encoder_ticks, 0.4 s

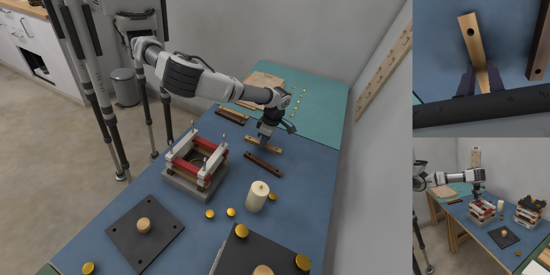R joints 15 97 -110 94 -84 69 58, 710 259 18, 0 1 -100, 30 -95 -1, 22. Torso joints 653. Base. Camera 985 -347 613, -52 51 -69, 66 75 6
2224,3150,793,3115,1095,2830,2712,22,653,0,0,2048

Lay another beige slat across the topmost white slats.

2229,3166,806,3122,1108,2843,2711,13,653,0,0,2048
